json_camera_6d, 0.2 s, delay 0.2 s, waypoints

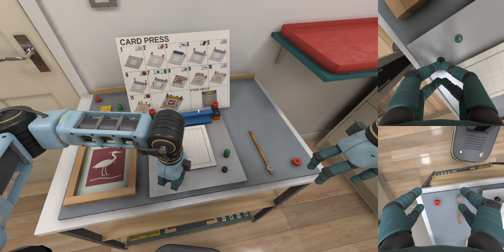R 348 110 405, 0 64 76, -100 3 -3, 70, tips 19 -43 131, 19 43 131, -19 43 131, -19 -43 131. L -43 153 499, 0 64 77, 34 -72 60, 0, tips 18 7 131, 19 -6 131, -19 -5 131, -19 8 131. Base. Head 5 50. Camera 534, 0 -64 -77
{"right": {"position": [0.348, 0.110, 0.405], "rotation": [0.038, 0.764, -0.644, -0.999, 0.026, -0.028], "gripper": 0.070, "thumb": [0.019, -0.043, 0.131], "index": [0.019, 0.043, 0.131], "middle": [-0.019, 0.043, 0.131], "ring": [-0.019, -0.043, 0.131]}, "left": {"position": [-0.043, 0.153, 0.499], "rotation": [-0.939, -0.265, 0.218, 0.343, -0.723, 0.600], "gripper": 0.000, "thumb": [0.018, 0.007, 0.131], "index": [0.019, -0.006, 0.131], "middle": [-0.019, -0.005, 0.131], "ring": [-0.019, 0.008, 0.131]}, "base": [0.000, 0.000, 0.000], "head": [0.090, 0.872]}

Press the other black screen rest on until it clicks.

{"right": {"position": [0.349, 0.111, 0.405], "rotation": [0.038, 0.764, -0.644, -0.999, 0.027, -0.027], "gripper": 0.070, "thumb": [0.019, -0.043, 0.131], "index": [0.019, 0.043, 0.131], "middle": [-0.019, 0.043, 0.131], "ring": [-0.019, -0.043, 0.131]}, "left": {"position": [-0.043, 0.164, 0.513], "rotation": [-0.939, -0.265, 0.218, 0.343, -0.722, 0.600], "gripper": 0.000, "thumb": [0.018, 0.001, 0.129], "index": [0.019, 0.003, 0.127], "middle": [-0.019, 0.004, 0.127], "ring": [-0.019, -0.001, 0.128]}, "base": [0.000, 0.000, 0.000], "head": [0.096, 0.872]}
